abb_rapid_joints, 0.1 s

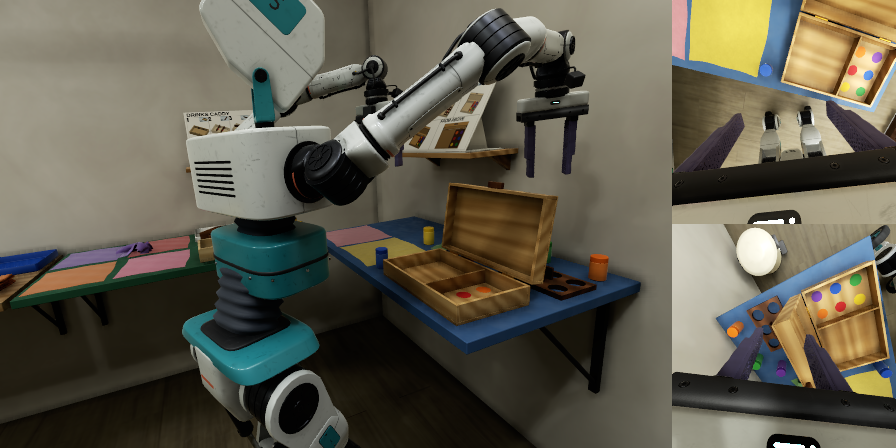R joints -39 139 33 61 -50 87 -31, 546 -436 1130, 12 1 -99, -55 84 -5, 64. L joints 128 3 -100 68 -52 98 -116, 440 -19 1163, 0 0 -100, 0 -100 0, 128. Torso joints 355. Base. Camera -372 -682 1234, 66 71 -23, 72 -69 -8
T_ROB_R: MoveAbsJ [-39.4,139.0,33.2,60.9,-50.1,86.6,-30.9], vmax, fine, tool0;
T_ROB_R: g_MoveTo 64.0;
T_ROB_L: MoveAbsJ [128.4,3.4,-100.4,68.3,-51.7,97.6,-116.1], vmax, fine, tool0;
T_ROB_L: g_MoveTo 128.0;
Set_torso [355.1];
Set_base [0.0,0.0,0.0];

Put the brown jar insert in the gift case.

T_ROB_R: MoveAbsJ [-40.8,139.5,34.0,59.4,-51.1,85.2,-22.7], vmax, fine, tool0;
T_ROB_R: g_MoveTo 61.0;
T_ROB_L: MoveAbsJ [128.4,3.5,-100.4,68.4,-51.7,97.5,-116.0], vmax, fine, tool0;
